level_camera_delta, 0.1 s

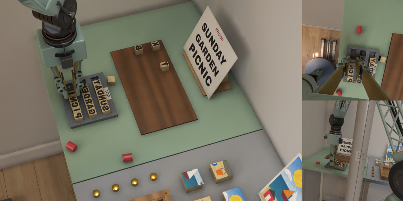R -229 1227 918, 0 100 0, 95 0 32, 23. Camera 1274, 1 81 58, 100 -1 0

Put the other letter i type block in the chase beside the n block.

R500503498500500500510
